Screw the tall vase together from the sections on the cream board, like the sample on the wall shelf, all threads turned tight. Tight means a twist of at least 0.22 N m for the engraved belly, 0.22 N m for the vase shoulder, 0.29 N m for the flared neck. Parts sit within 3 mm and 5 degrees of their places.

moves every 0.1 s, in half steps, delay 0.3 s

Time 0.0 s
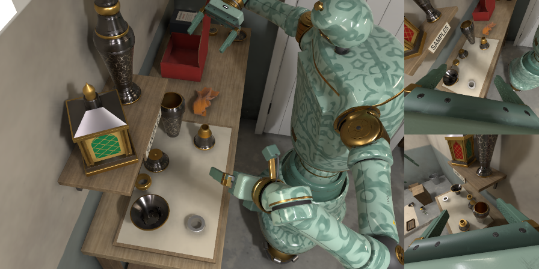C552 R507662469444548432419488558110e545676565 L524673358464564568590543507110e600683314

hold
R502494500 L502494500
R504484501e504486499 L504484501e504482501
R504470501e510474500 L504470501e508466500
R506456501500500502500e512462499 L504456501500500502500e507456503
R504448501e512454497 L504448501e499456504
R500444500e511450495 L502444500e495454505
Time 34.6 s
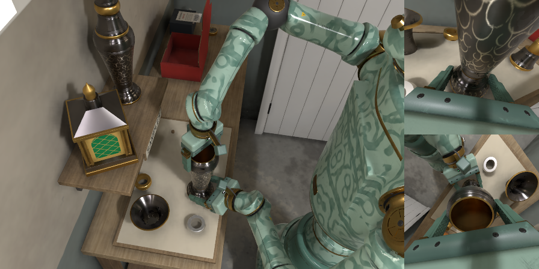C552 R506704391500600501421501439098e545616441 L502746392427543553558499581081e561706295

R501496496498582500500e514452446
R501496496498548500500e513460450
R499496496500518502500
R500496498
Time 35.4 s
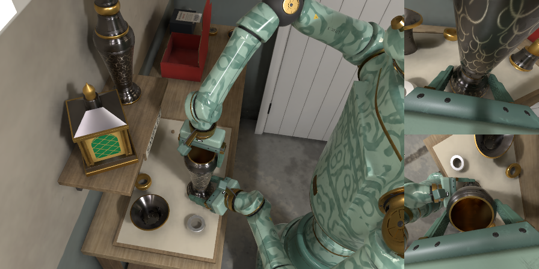C552 R505704391500600500406500534098e548606430 L502746392427543553558498581081e561706295

hold
R500500500500494502500
R502500500500466500500e495514524
R502500502500436500500
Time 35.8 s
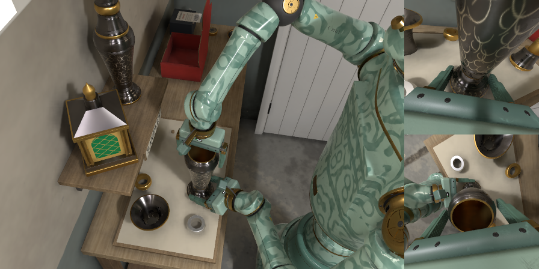C552 R505704390500600500406500535109e548605429 L502746392427543553559499581081e561706295

R501500504500412500500e486542548 L502500500500500500500
R500500502500396500500e488552554
R500500502500388502500
R502500500500388502500
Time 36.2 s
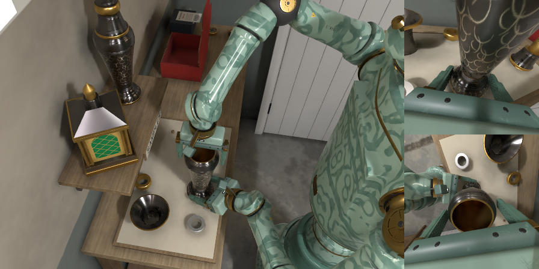C552 R505704390500600500400500503109e546610436 L502746392427543553559499581081e561706295

R502498500502386500500
R500500500502388500500
R500500502500386500500
R502500500500386500500
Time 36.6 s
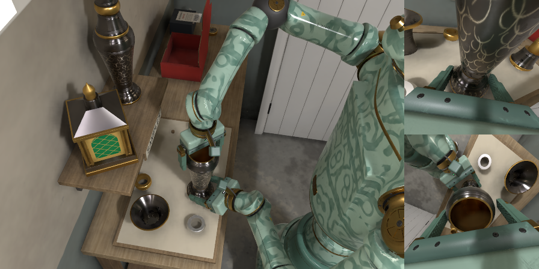C552 R505704390500600499429500429109e545620444 L502746392427543553559499581081e561706295

R502500500500386500500
R502500500500386502500
R500500502500388502500
R502498500500388500500e499526506
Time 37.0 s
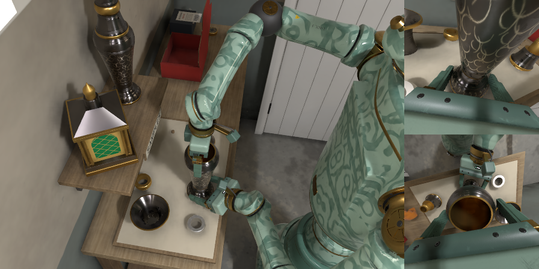C552 R505704390500600500495500400109e544626447 L502746392427543553559499581081e561706295

R502500500500388500500
R502500500500386500500
R500500502500386502500
R500498500500386502500
